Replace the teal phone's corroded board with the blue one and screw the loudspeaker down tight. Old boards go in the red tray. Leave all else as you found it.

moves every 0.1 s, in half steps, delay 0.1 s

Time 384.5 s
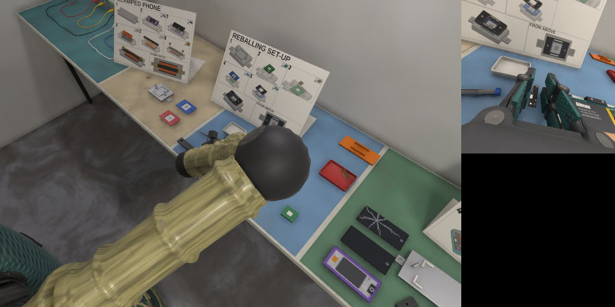C554 R502705408564541565572500430022e515590309

R499508499
hold
hold
hold
R500500500
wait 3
R499502501
R499504501
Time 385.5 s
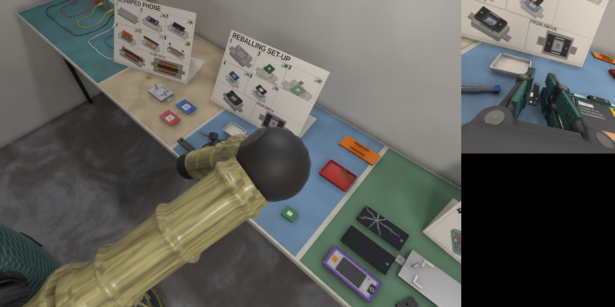C554 R503707408563541566572500431022e515591310

hold
hold
hold
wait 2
R499500499500500500490
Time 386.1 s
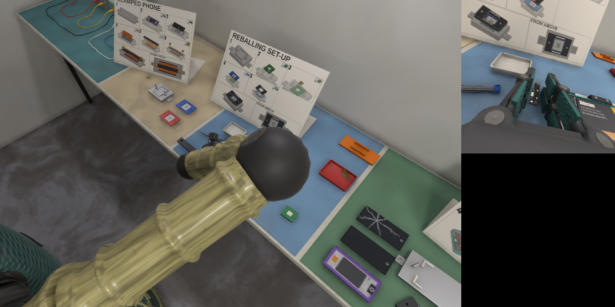C554 R502707408563541566572500431022e515592310

hold
hold
hold
hold
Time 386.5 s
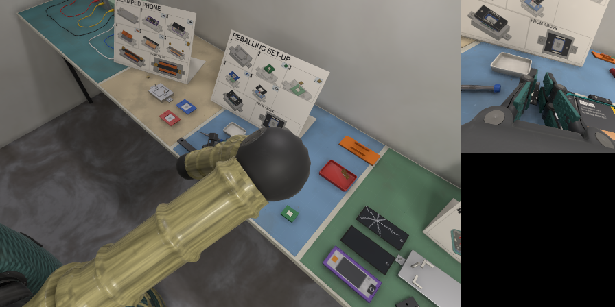C554 R502707408563541566572500431014e515592310

hold
R500498500
R500496500
R499494501
R499494501
R500494500
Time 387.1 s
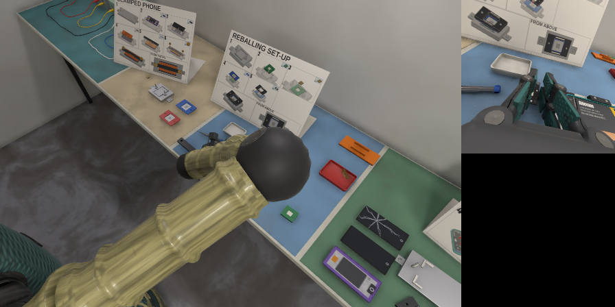C554 R502707408563541566572500431014e515591310

R499492499
R499488499
R499484501
R499480501e493482496
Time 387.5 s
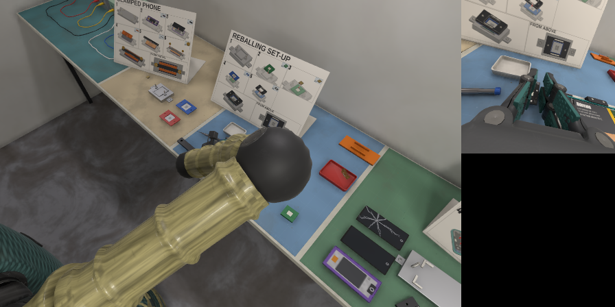C554 R502704408563541566572500431014e515589308

R500478500
hold
R500496500
hold
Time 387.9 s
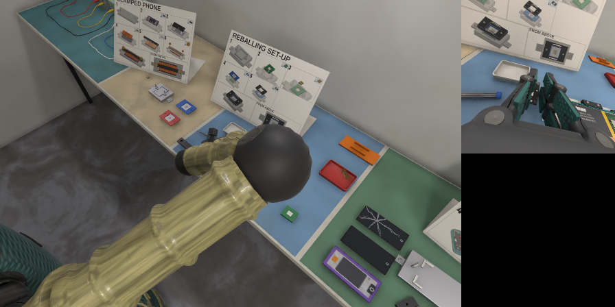C554 R502701407563541566572500431014e514587307

hold
hold
R508490486
R517482470500498500500
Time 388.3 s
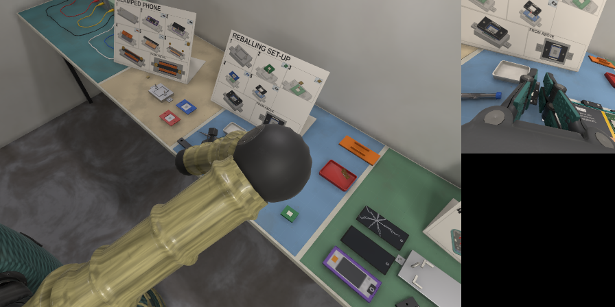C554 R503701407563541566572500431014e515586306

R524484454
R526494445
R525500447
R523502451e518500451
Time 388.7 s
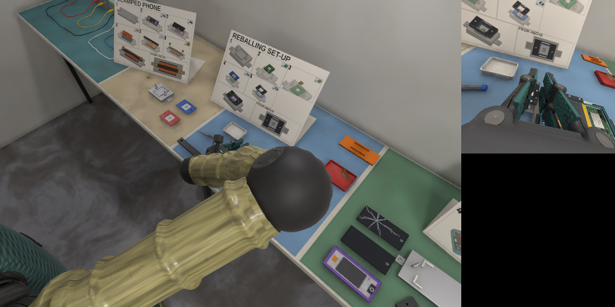C554 R508699396562541567573500432014e520586293

R516508468
R507516487
R500514497
hold
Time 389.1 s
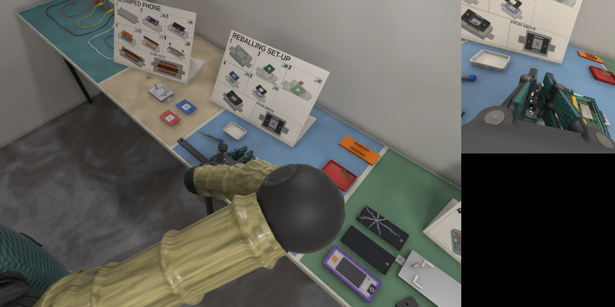C554 R511701391562541567573500432014e522587289

R499498499
hold
hold
hold
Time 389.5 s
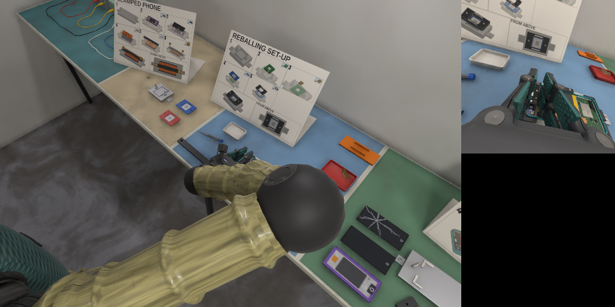C554 R511701391562541567573500432014e522587289

hold
R501500501
R501502501
R501504501
R500504500
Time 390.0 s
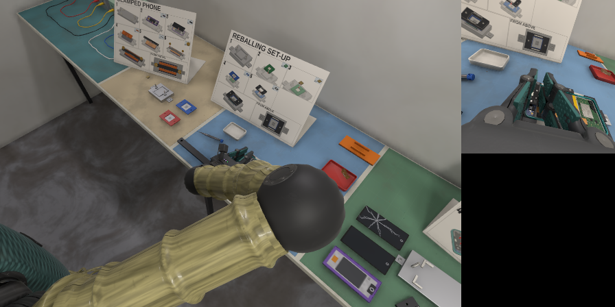C554 R511702391562541567573500432014e522587290

R500504500
R499504499
hold
R500500500500498500500
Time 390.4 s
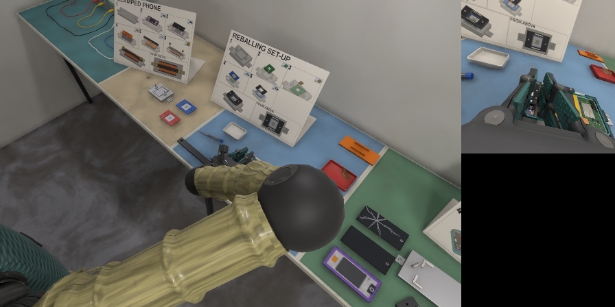C554 R511703391563541567573500432014e522588290

hold
hold
hold
R497500500
hold
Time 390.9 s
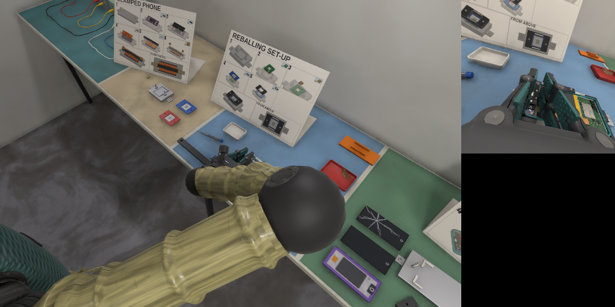C554 R511703391562541567573500432014e522588290

R497498500
hold
hold
hold
hold
R500500500
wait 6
R499502499
hold
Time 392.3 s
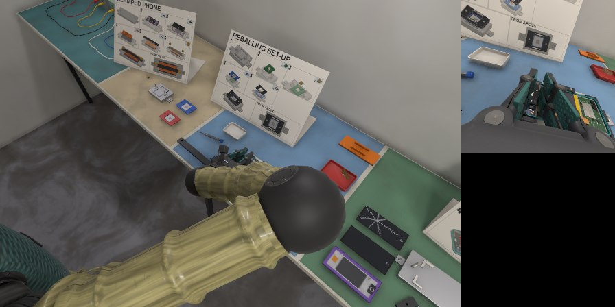C554 R511703391562541567573500432014e522588290

hold
R500500500
hold
hold
hold
hold
R499502501
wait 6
R500500500500500500506
hold
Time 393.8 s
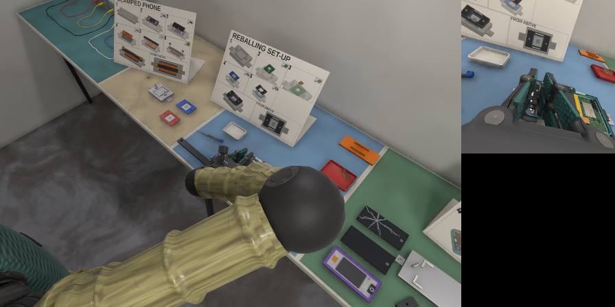C554 R511703391562540567573500432014e522589290

hold
hold
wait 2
R499496501
R499490501500500500490
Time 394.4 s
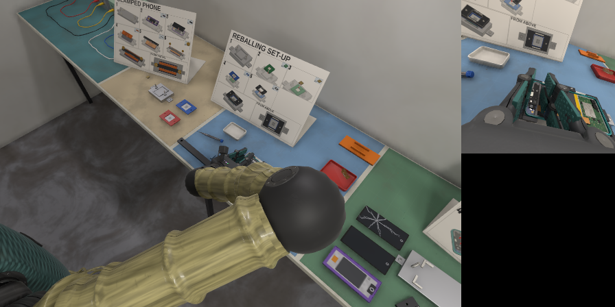C554 R511703391562541567573500432020e522588290

R499490499500500500488
R497494497
R497498497
hold
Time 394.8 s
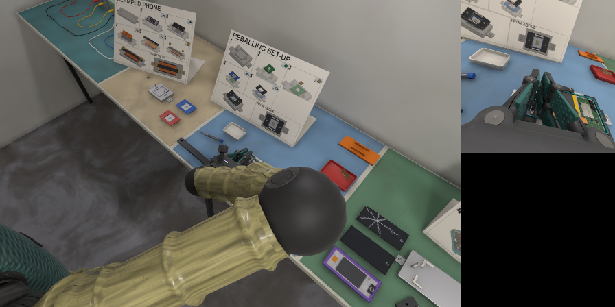C554 R511702391562541567573500432007e522588289

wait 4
R499502501
R499504501
R500504500
hold
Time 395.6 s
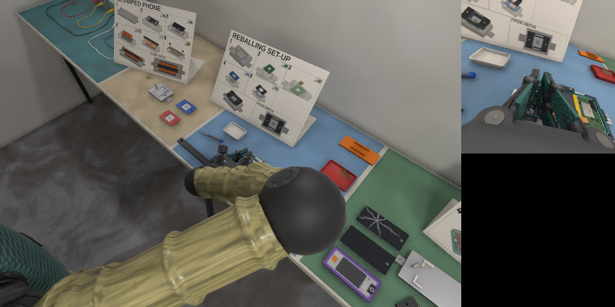C554 R511702391562541567573500432007e522588289

R499502499
R499504499
R500504500
R500504500
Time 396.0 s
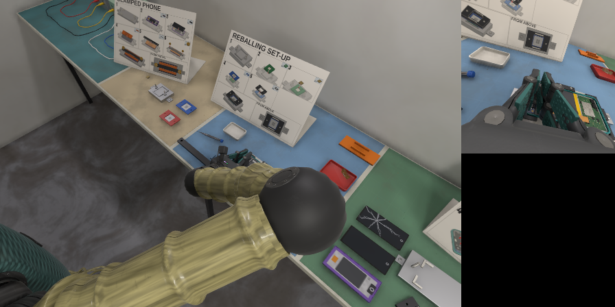C554 R511703391562540567573500432007e523589289

R500504500
hold
hold
R500504500
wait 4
R500506500
hold
hold
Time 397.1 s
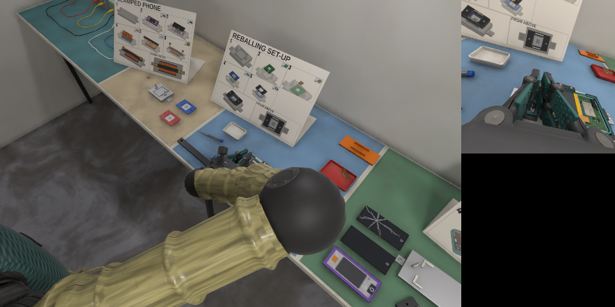C554 R511703391562540567573500432007e523589290

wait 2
R500498500
R500490500497500500533
R500480503
R499476504500500500500
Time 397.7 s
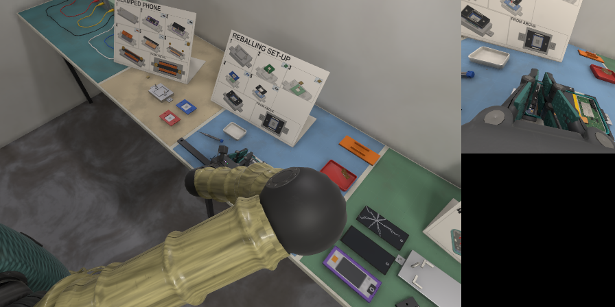C554 R511701391562541567573500432033e522587289

R500484503
hold
hold
hold
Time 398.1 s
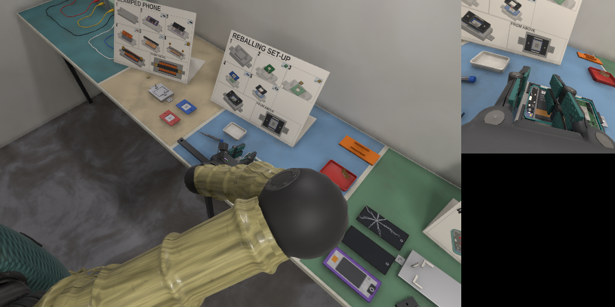C554 R511699391562541567573500432040e522586287

hold
R497470503494496497500
R495446506484490491500e468434484
R488454510465474479500e440406510
R481484518446458467497e415394542
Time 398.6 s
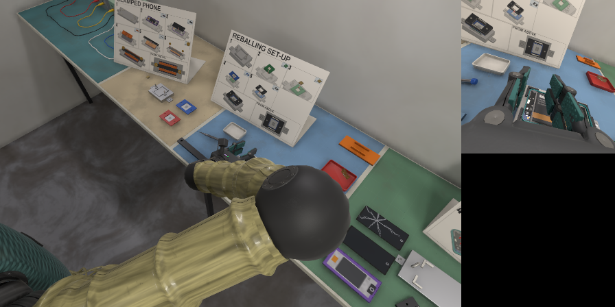C554 R510692392560543567577490437040e515574287

R480498522439448463500e399394556
R481500521439444463496e388398560
R482494519443440464500e385410560
R481496518448438465500e388426557
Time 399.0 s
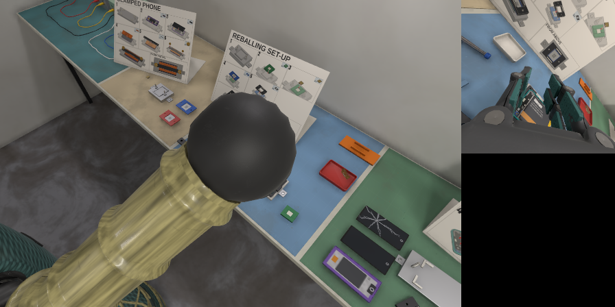C554 R506692397547558566584449485036e493554299

R481498521450434465500
R481498521453430465500
R482498519459428465500
R482498519463426466496
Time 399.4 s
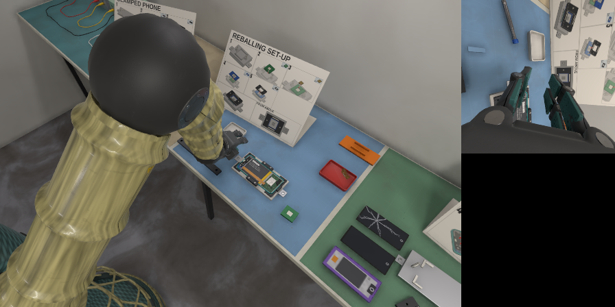C554 R502691401531571563559433545036e475545308

R481498521468422470500
R482498519470420470495
R484498518478420471500
R481498521482418472500
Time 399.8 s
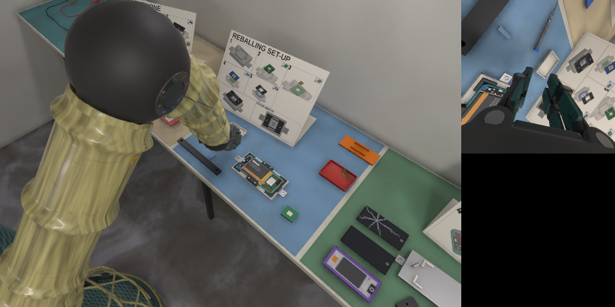C554 R498691405514580559504440580030e478545306

R481498521486416474500
R480498519490414475500
R480498519496414478500
R481498521499414480497e632604431
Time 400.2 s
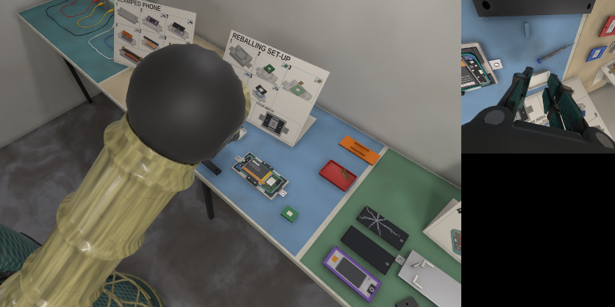C554 R494691409495585553443454568030e497556295

R482496522505412480500
R484496520509412481496
R481496521515412484500
R481496521521414486500
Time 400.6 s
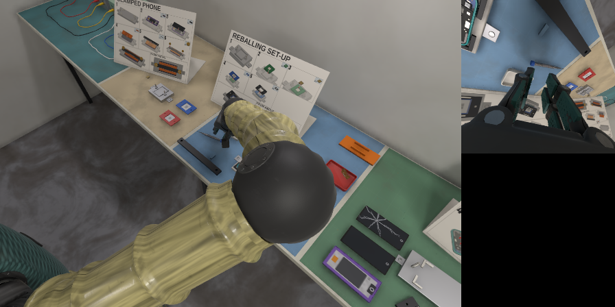C554 R490690414475586545408465516026e521582285

R482496519525416488500
R480496519529414489497
R478496521532416492500
R478500521537420493500e525594515
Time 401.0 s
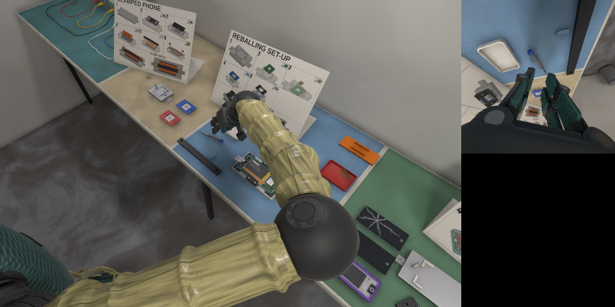C554 R486689418457582538416478451023e530605284

R475510521538426494500e518588519
R474524519534438496500e510576528
R474542519520464499500
R476550514508488500500
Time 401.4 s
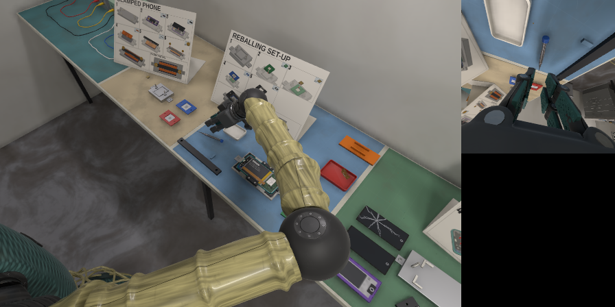C554 R482693422442575532450498413023e533620289

R483534506
hold
hold
hold
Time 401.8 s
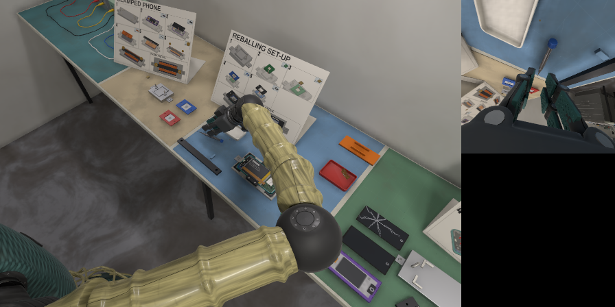C554 R480699423442575532452500412023e532622291

hold
R494514503
R489526506
R485532508
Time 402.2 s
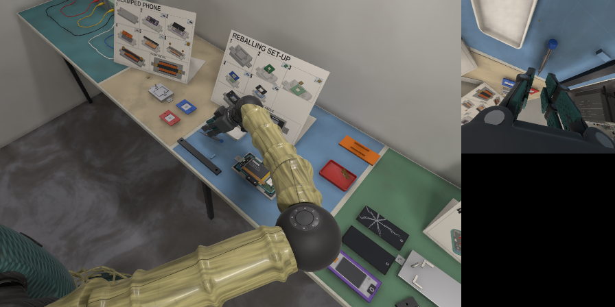C554 R478702424442575532452500412023e532623292

R488526508
R492516503
hold
hold
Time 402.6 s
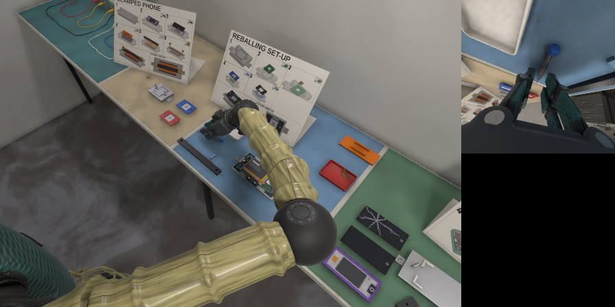C554 R477706425442575532452500412023e532624294

hold
R499500501
R499504501
R500506500
R500506500
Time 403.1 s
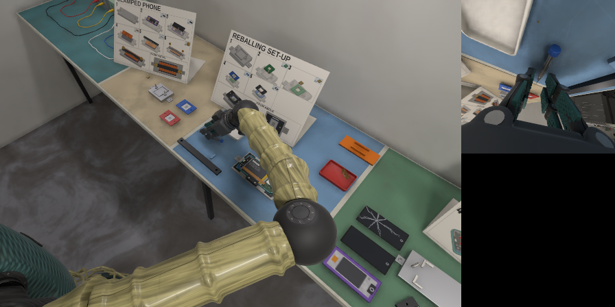C554 R477707425442575532452500412023e532625295

R499506499
R497506500
R500506500
R500500500
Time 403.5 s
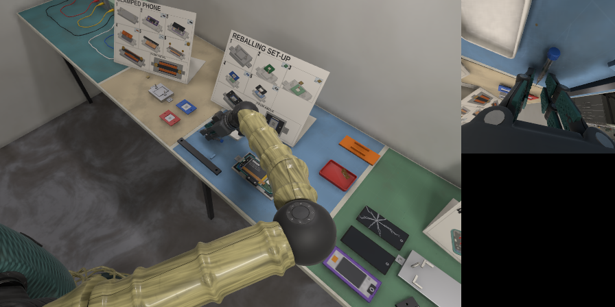C554 R477707425442575532452500412023e532625295

hold
hold
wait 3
R499500501500500500484
hold
